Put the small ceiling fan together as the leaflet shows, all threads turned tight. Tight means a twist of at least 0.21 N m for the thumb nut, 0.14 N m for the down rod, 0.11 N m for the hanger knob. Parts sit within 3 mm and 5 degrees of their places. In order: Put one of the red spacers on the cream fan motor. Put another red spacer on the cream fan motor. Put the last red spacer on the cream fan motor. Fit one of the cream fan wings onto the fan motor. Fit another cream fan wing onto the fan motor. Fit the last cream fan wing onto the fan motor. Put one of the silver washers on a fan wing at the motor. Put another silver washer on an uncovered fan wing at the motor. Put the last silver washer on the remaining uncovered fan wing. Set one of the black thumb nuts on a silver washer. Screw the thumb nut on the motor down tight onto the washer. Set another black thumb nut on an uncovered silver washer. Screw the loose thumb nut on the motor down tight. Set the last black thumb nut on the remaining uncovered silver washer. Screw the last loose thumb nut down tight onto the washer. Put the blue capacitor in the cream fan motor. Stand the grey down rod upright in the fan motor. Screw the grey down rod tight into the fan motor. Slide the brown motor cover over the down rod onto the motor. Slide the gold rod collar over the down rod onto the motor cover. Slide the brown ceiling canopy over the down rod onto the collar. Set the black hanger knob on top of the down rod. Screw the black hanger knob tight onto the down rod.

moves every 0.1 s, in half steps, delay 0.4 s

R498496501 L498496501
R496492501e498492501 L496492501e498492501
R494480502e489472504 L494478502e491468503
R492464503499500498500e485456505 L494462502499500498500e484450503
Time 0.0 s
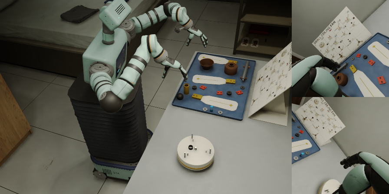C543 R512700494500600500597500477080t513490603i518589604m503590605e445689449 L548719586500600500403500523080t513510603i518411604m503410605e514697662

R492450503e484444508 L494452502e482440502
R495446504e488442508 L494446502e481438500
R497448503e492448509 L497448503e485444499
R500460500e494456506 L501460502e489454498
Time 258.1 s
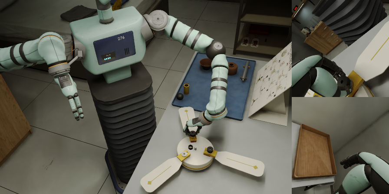C543 R429654407500600500538500408080t513490603i518589604m503590605e350632448 L530762463500600500595500468019t514476604i517444605m504444604e557688515

L497498503501610498500t500484495i499510497
L497498503500608498500i499509497m500503499
L497498505500608498500t500485495i499508497
L497498505501608498500t499486496m500502499
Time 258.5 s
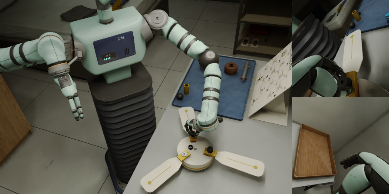C543 R428654407500600500538500408080t513490603i518589604m503590605e350632448 L530762463500600499542500409019t513477604i518445605m504444604e548687503

L497500505502610500500i499508498
L499498504500610500500t499489497i499507498
L499498504500608500500t499496499i500503499m500501500
L499500504500600498500t500501500i501500500m500499500
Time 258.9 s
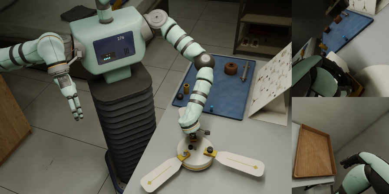C543 R428654407500600500538500408080t513490603i518589604m503590605e350632448 L530762462500600500464500407020t514477604i518445605m504445604e545688502

L499498504500564498500t500502500i500499500
L499498504t499502500i500499500m500498500
L499498502500506500500t498502500i500498500m500497500
Lt498505500i500495500m500495500
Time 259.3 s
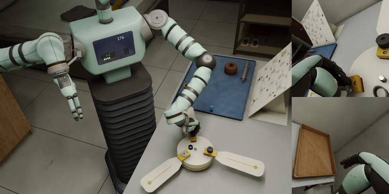C543 R428654407500600500538500408080t513490603i518589604m503590605e350632448 L530763462500600500408500462021t515477604i518444605m504444604e550693509

Li500494500m500495500
Lt499504500i499496500m500496501
L500496502498484500500
L500496502498446500500t499500500
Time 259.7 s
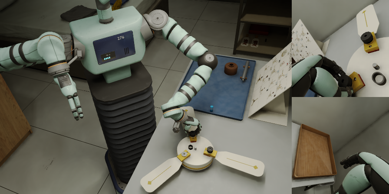C543 R428654407500600500538500408080t513490603i518589604m503590605e350632448 L530763463500600500402500480026t515480604i518442605m504442604e551694511

L500496502500414500500
L500496502500402500500
L498496500500400500500
L499496502500400500500
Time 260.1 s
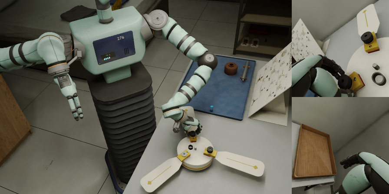C543 R428654407500600500538500408080t513490603i518589604m503590605e350632448 L530763463500600500405500469035t514485604i518437605m503437605e549693508

L501496504500400500500
L501496504500402500500
L500496502499402502500
L500496502498400500500
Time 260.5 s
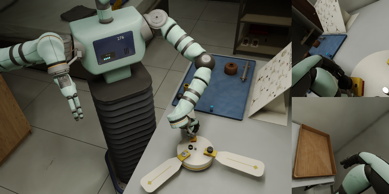C543 R428654406500600500538500408080t513490603i518589604m503590605e350632448 L530763463501600500451500413035t513484604i518437605m503437605e545688501

L501498504500400500500
L501498504498402500500
L501498504498402500500
L501498504499402502500
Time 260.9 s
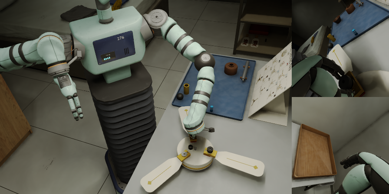C543 R428654407500600500538500408080t513490603i518589604m503590605e350632448 L530762463501600500525500403034t513484604i517437605m503437605e548687503

L501498504499402502500e544496566
L501498504498400500500
L501498504498400500500
L499498502498402500500
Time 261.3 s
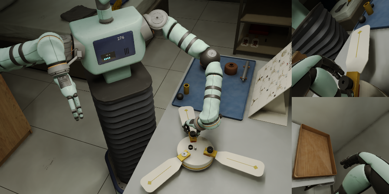C543 R428654407500600500538500408080t513490603i518589604m503590605e350632448 L530762463501600500585499447034t513484604i517437605m503437605e556688515

L499498504498404500500t500496500i500504500m500505500e528474559
L499498504498406499500
L499498502498414499500t500496500i500504500m500505500
L495496503496434501500t500496500i500504500m500505500
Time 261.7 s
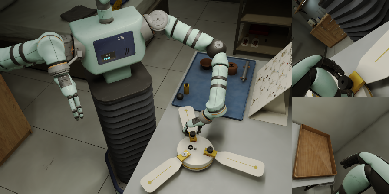C543 R428654407500600500538500408080t513490603i518589604m503590605e350632448 L530762463501600501598499521034t513484604i517437605m503437605e565686530

L495494503499456502500i500499500
L494494501499480502500t499497500
L497498503500506500500t500499500i500502500
L501500504500534498500t501490498i500508499m500504499e496496482
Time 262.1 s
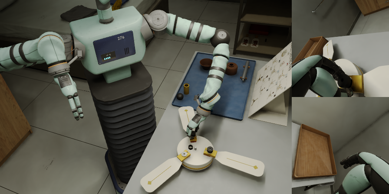C543 R428654407500600500538500408080t513490603i518589604m503590605e350632448 L531763463501600501563499578026t513480604i518440605m503442605e569677535

L500500502501560498500t502484495i500512497m500506497
L499500502502584500500t501488497i500509498m500505498
L497498503500602502500t500488496i500510497m500505498
L497498503500608502500t500486496i499512497m501505498
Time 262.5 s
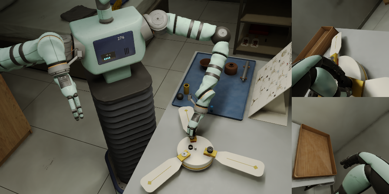C543 R428654407500600500538500408080t513490603i518589604m503590605e350632448 L530762463501600500557499582024t513479604i518441605m503444606e569676535

L497498503500610502500t501483494i499512496m501506498
L497498505500610500500t502481494i499513496
L497498505500610498500e453504414
L497498505501610498500t502482494i500512497
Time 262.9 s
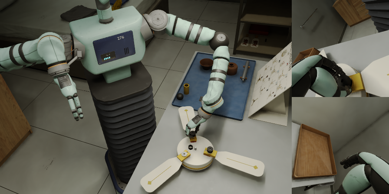C543 R428654407500600500538500408080t513490603i518589604m503590605e350632448 L530763463501600500595499530019t513476604i518443605m503445605e564685528

L497498505501610498500t502483494i500510497m500505498
L499498504501610498500t501485495i500509498m500503499
L499498504499610496500t500486496i500507498m500502499
L499498504499610496500t500487496
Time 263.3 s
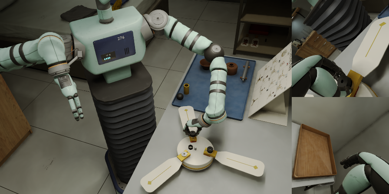C543 R428654406500600500538500408080t513490603i518589604m503590605e350632448 L530763462499600499586500449019t513477604i517444605m503446605e555687511

L499498504501610498500i500507498
L501498504501610498500i500506498e486494485
L501498504500610498500t499486496i500507498
L501498504498610499500t499484495i500509497
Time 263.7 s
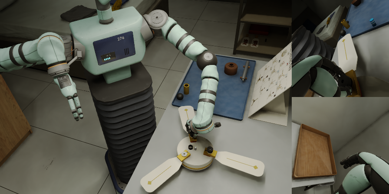C543 R428654407500600500538500408080t513490603i518589604m503590605e350632448 L530763463499600499520499402019t514477604i517444605m503447605e546688502

L501498504498610499500t499490498i500506499
L501498504498608499500t500499500i500501500m500501500
L500498502500592498500t500501500i500499500m500499500
L500498502498550499500t500502500i500499500m500498500
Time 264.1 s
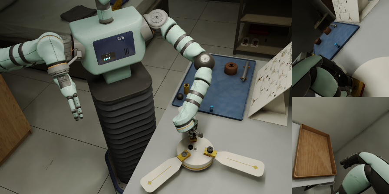C543 R428654407500600500538500408080t513490603i518589604m503590605e350632448 L530763463499600501441500419019t514477604i518444605m503446605e546688502

Lt499502500i500498500m500497500
Lt500503500i500498500m500497500
L500498500500500500500t499505500i500495500m500493500
Li500497500
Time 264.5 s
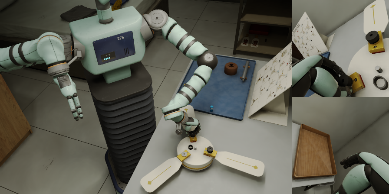C543 R428654407500600500538500408080t513490603i518589604m503590605e350632448 L530763463500600501403501478022t514478604i518442605m503446605e551692509

L499496502i500498500
L499496504500484500500i500499500
L501496504500444500500
L500496502498410500500t499500500
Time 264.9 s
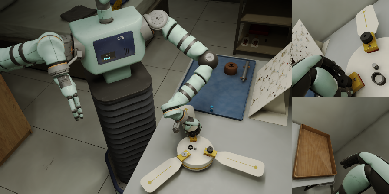C543 R428654406500600500538500408080t513490603i518589604m503590605e350632448 L530763463500600500402500480030t514482604i518439605m503441605e551692510

L498496500500398500500
L500496500500396500500
L500494502500398500500
L499494504500398500500m500499500
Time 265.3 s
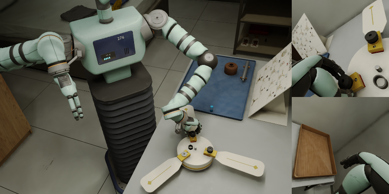C543 R428654407500600500538500408080t513490603i518589604m503590605e350632448 L530763463500600500412500453034t513484604i518437605m503438605e548689505

L501494504498398500500
L503496503498398500500
L500498502500398502500
L500498502500396502500
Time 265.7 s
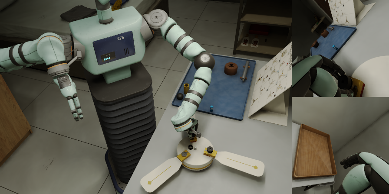C543 R428654406500600500538500408080t513490603i518589604m503590605e350632448 L530763463501600500472500404034t513484604i518437605m503438605e545686500

L500498502498398500500
L501498504498398500500e546496555
L501498504498398500500
L499498504498398500500t500496500i500504500m500504500
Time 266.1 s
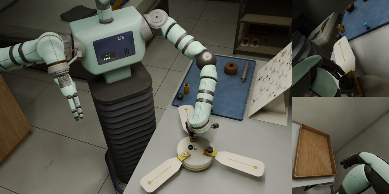C543 R428654407500600500538500408080t513490603i518589604m503590605e350632448 L530762463501600500548500413035t513484604i518437605m503437605e550687505

L499496504498398500500i500505500
L499496504498398500500t500496500m500504500e538484575
L499498504498398500500t500496500i500505500m500504500
L499498504496416501500i500504500m500504500e523472544
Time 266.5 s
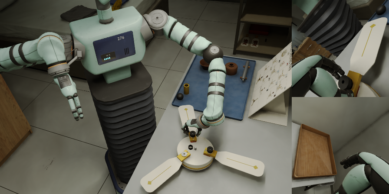C543 R428654407500600500538500408080t513490603i518589604m503590605e350632448 L530762462501600500596499473034t513484604i518437605m503437605e560685519

L497498503496458501500t500497500i500499500m500504500
L497498503498508500500t500499500i500502499m500499500
L499500502500558500500t501490498i499508498m501502499
L499500502500590500500t502484496i499512497m501504499
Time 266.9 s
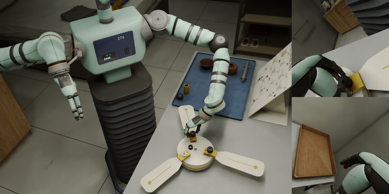C543 R428654407500600500538500408080t513490603i518589604m503590605e350632448 L530762463501600501588499548024t513479604i518442605m503442605e567680532

L499498502500602500500t502482494i499513496m500505498e467520430
L499498502500606500500t501481494i500514496
L497498503502604500500t501479492i500515495m500505498
L497498503501604498500
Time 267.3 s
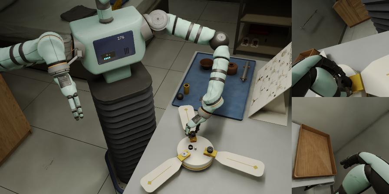C543 R428654407500600500538500408080t513490603i518589604m503590605e350632448 L530763463501600500595499532021t513478604i517444605m503444605e565684528

L497498503500604498500t501480493
L497498503500604498500e451498440
L497498503500604498500t501481494i499513496m500503499
L497498503501604498500t501482494i499512496
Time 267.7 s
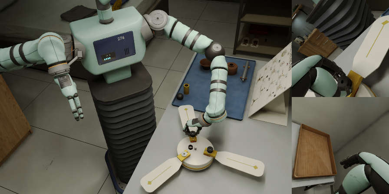C543 R428654407500600500538500408080t513490603i518589604m503590605e350632448 L530763463499600500589500455019t513477604i518445605m503445604e556687512

L499498504501604498500t500484495i500511497m500502500
L499498504500604498500
L497498505500604498500t499485495i500510497
L499498504500604498500t499486496m501501499
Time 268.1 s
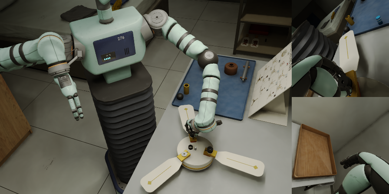C543 R428654407500600500538500408080t513490603i518589604m503590605e350632448 L530763463499600500531500405019t514477604i517445605m503446604e547687502

L499500504498604499500t498487496i499509497
L499500504498604499500t499492498i500506499
L499498504500604500500t500499500i500501500m499500500e525518535
L499498504500588500500t500501500i500499500
